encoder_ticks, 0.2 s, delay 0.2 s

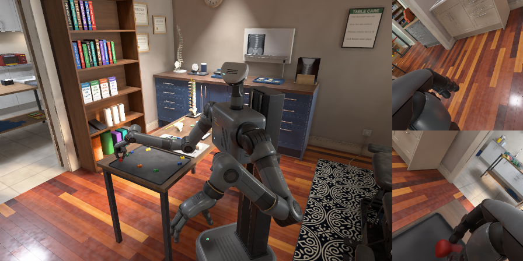R joints 22 18 16 81 0 -69 20, 632 -482 45, 5 -1 -100, 86 -51 5, 2, tips 15 33 123, 25 58 125, 6 44 68, -13 40 61. L joints -7 48 37 133 60 -99 11, 422 455 258, 0 0 -100, -100 0 0, 96, tips 17 13 122, 29 -106 123, 6 -107 125, -18 -107 121. Torso joints 588. Base. Camera 586 1006 833, -28 -87 -39, -95 31 -1
2298,2253,2227,2974,2050,1263,2270,2,15,33,123,25,58,125,6,44,68,-13,40,61,1967,2597,2471,3561,2735,921,2177,96,17,13,122,29,-106,123,6,-107,125,-18,-107,121,588,0,0,2048

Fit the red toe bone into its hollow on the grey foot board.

2176,2315,2311,3116,2275,1218,2038,0,17,42,120,24,49,121,6,44,65,-13,41,58,1967,2597,2471,3561,2735,921,2177,96,17,13,122,29,-106,123,6,-107,125,-18,-107,121,588,0,0,2048
